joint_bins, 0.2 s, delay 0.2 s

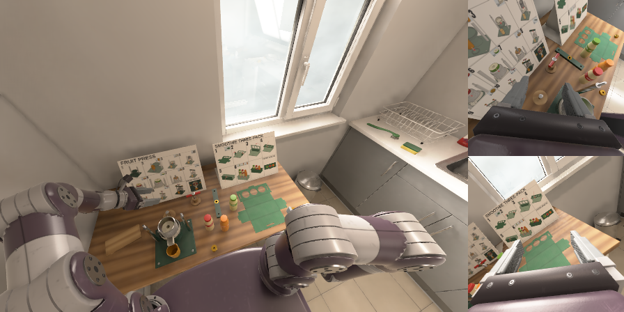R joints 110 3 82 102 -92 -73 -170, 210 -404 216, 92 -25 -29, -33 -90 -29, 94. L joints 22 25 43 79 64 53 44, 505 198 230, 32 -65 -69, -90 -44 0, 68. Torso joints 815. Base. Camera 18 -28 874, 67 -24 -71, -34 -94 0

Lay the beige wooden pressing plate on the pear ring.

128 128 128 128 127 128 128 255 127 150 135 114 140 122 110 135 128 128 128 128
